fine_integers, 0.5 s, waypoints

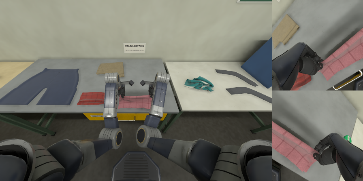R 532 -115 926, -26 0 -97, 96 9 -26, 0, tips 16 41 123, 21 55 125, 4 56 125, -13 50 121, -28 52 109. L 532 105 926, -26 0 -97, -96 9 26, 0, tips 18 -37 124, 24 -49 125, 4 -49 125, -13 -47 122, -27 -49 109. Base. Head 0 50. Camera 111 0 1492, 64 0 -77, 0 -100 0
53235,-11493,92555,-19796,-21677,2648,0,1584,4133,12287,2122,5547,12544,406,5554,12468,-1295,5033,12131,-2794,5223,10950,53196,10535,92576,19788,-21651,-2604,0,1772,-3676,12431,2388,-4887,12518,391,-4914,12519,-1281,-4717,12164,-2717,-4911,10947,0,0,0,26,8700

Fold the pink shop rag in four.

57038,-11460,89584,-19514,-21367,3112,0,1676,5558,11717,2027,4422,12117,427,5081,12264,-1295,4932,12131,-2794,5122,10950,57059,10563,89668,19456,-21299,-3146,0,1765,-5596,11678,1976,-3628,12035,427,-4394,12235,-1281,-4711,12164,-2708,-4908,10947,1,-4,-1,28,8700
